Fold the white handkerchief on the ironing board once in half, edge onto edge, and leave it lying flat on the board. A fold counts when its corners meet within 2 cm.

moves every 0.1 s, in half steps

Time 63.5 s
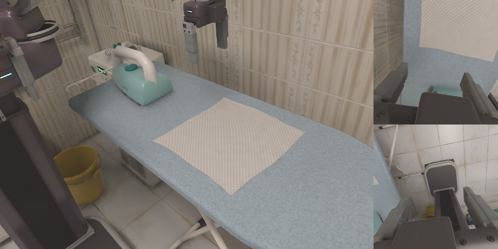C536 R424553346500600500427500432094e372451354 L507574428500600500426500432094e460467426

R499500497 L499500497500500500491
R499500497 L503508499
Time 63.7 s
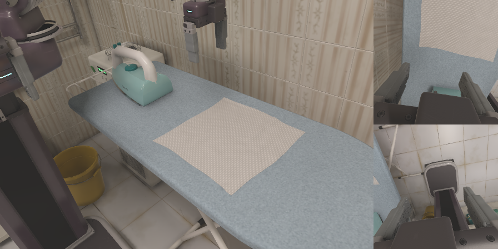C536 R424553346500600500427500432094e372451354 L506574428500600500426500432085e460467426

L507518499500500500473
L516538499
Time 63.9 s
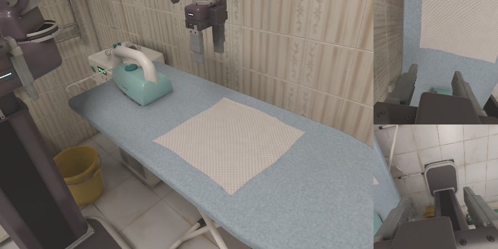C536 R424553346500600500427500432094e372451354 L508577428500600500426500432061e461468427

L526558501500502500468
L531576504
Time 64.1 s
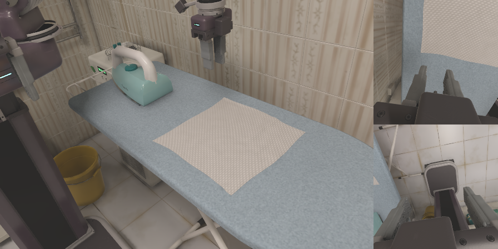C536 R424553346500600500427500432094e372451354 L511584429499600500426499433029e465473427

L532590506501502498493
L530592507
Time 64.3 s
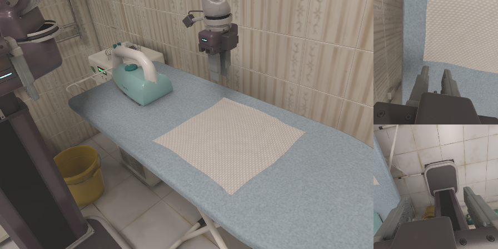C536 R424553346500600500427500432094e372451354 L514594430499600500425499433024e471481427

L524582505
L517564501
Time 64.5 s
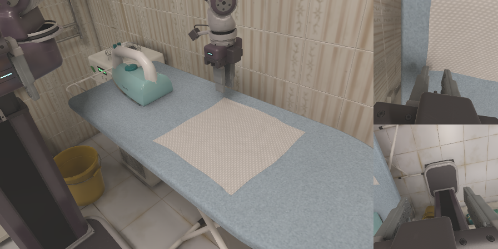C536 R424553346500600500427500432094e372451354 L517603431499600500425499433024e475489428

L509544500
L505522498
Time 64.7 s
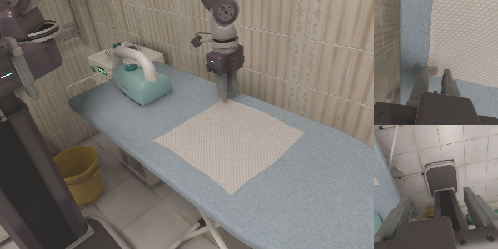C536 R424553346500600500427500432094e372451354 L517606431499600500425499433024e477494428

L504508497
hold
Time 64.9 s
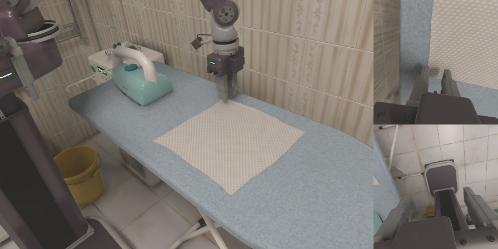C536 R424553346500600500427500432094e372451354 L518607431500600500425500433024e477494428

L499500497
hold
L500502500
L501504503
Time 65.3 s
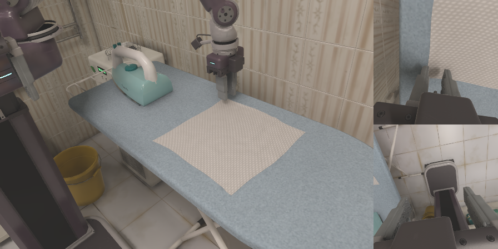C536 R424553346500600500427500432094e372451354 L518608431500600500425500433024e477495428

L500506504
L499508506500502500500
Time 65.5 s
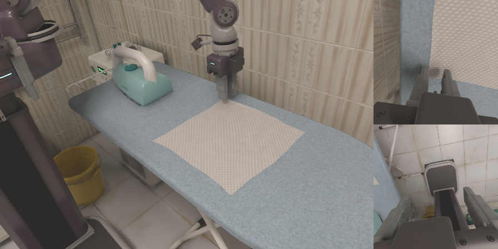C536 R424553346500600500427500432094e372451354 L518608432500600500425500433024e478495429

L497508505
L498506504
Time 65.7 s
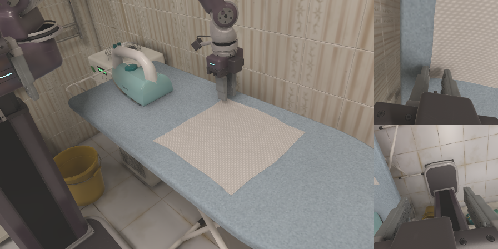C536 R424553346500600500427500432094e372451354 L518609433500600500425500434024e478496430

L498506504
L500508504503500499500
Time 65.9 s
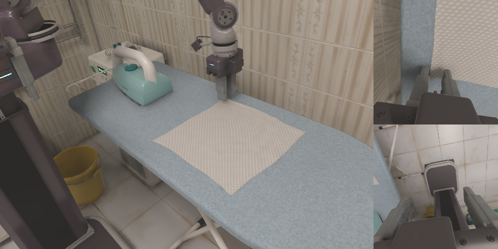C536 R424553346500600500427500432094e372451354 L517610433500600500425500434024e478496430

L500510504
L499510502
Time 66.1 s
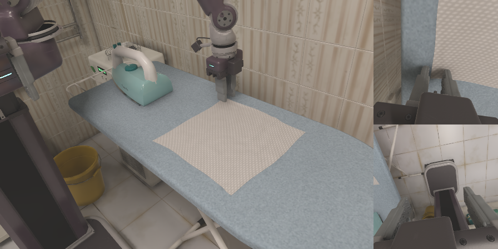C536 R424553346500600500427500432094e372451354 L517611434500600501425501434024e478497430

L500508500
L501508498
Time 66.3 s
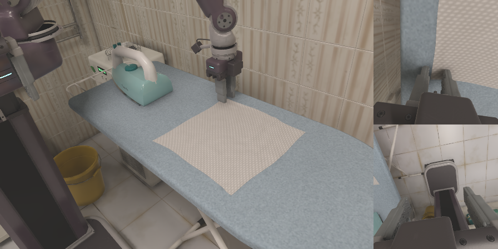C536 R424553346500600500427500432094e372451354 L517612434500600501425501434024e478498430

L501510498
L499512497
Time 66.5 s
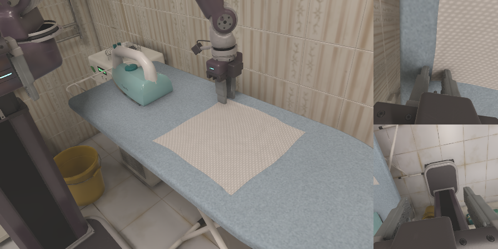C536 R424553346500600500427500432094e372451354 L517613435500600501425501434025e479499430

L499500497
hold
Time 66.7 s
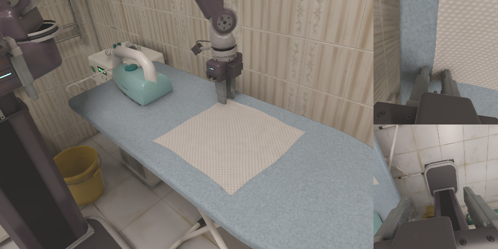C536 R424553346500600500427500432094e372451354 L517613434500600501425501434024e479499430

hold
hold
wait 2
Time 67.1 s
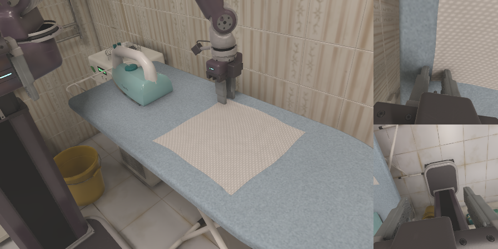C536 R424553346500600500427500432094e372451354 L517613434500600501425501434024e479499430

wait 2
L501504498500500500497
hold
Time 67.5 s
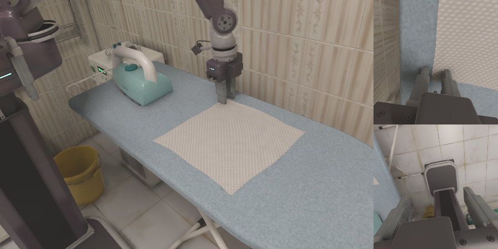C536 R424553346500600500427500432094e372451354 L517613434500600500425500434024e479499431

hold
hold
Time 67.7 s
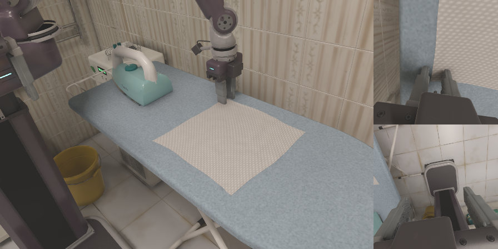C536 R424553346500600500427500432094e372451354 L517613434500600500425500434025e479499431

hold
L501504498500500500497
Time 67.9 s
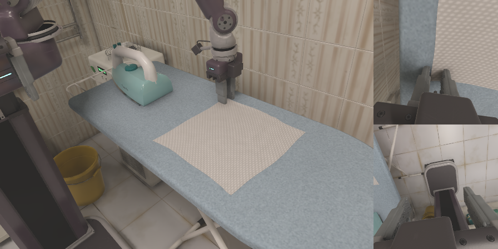C536 R424553346500600500427500432094e372451354 L517613434500600500425500434019e479499431

hold
L501504498501500498497
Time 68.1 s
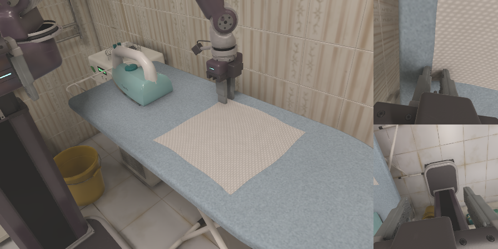C536 R424553346500600500427500432094e372451354 L517613434500600500425500434019e479499431

hold
L501504498500500500497
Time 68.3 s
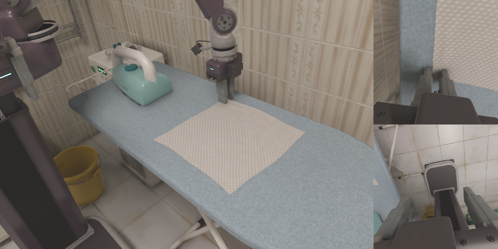C536 R424553346500600500427500432094e372451354 L517613434500600500425500434014e479499431

L501506498
L501506498501500498497
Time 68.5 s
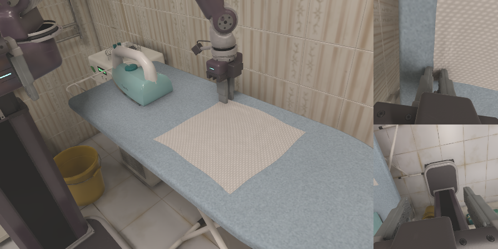C536 R424553346500600500427500432094e372451354 L517613434500600500425500434014e479499431

hold
L499506497500500500497
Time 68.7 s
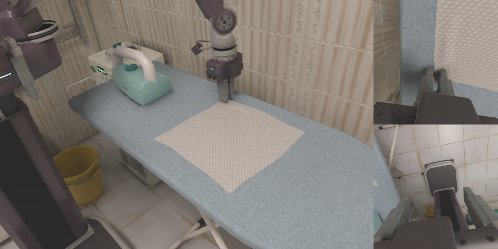C536 R424553346500600500427500432094e372451354 L517613434501600500425500434007e479499431

hold
L500506500502500501497
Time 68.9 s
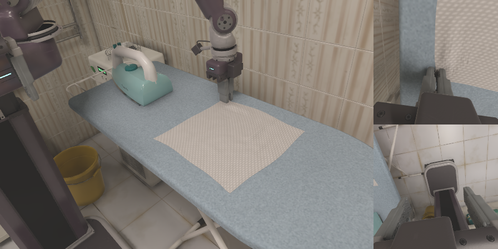C536 R424553346500600500427500432094e372451354 L517613434500600500425500434007e479499431

hold
hold
hold
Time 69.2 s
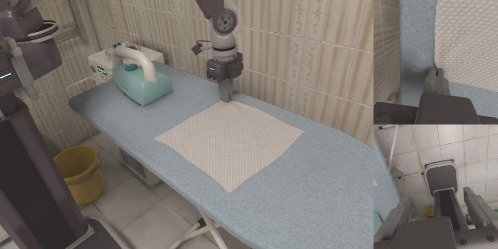C536 R424553346500600500427500432094e372451354 L517613434500600500425500434002e479499431

hold
L499506497500500500496
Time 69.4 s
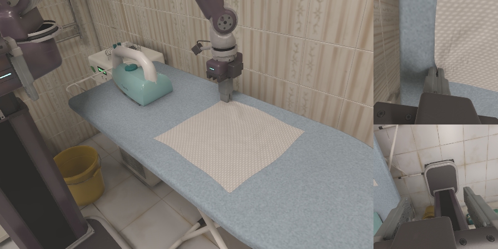C536 R424553346500600500427500432094e372451354 L517613434500600500425500434001e479499431

hold
L499502497
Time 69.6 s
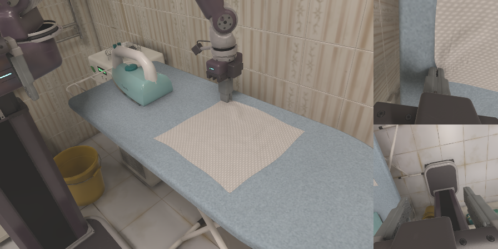C536 R424553346500600500427500432094e372451354 L517613434500600500425500434001e479499431

L496494494500500500508
L490478489
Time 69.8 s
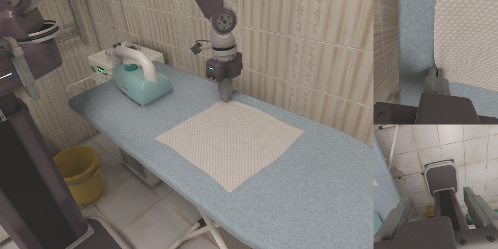C536 R424553346500600500427500432094e372451354 L517612434500600500425500434002e478498430

L482456482
L473442474500498500500
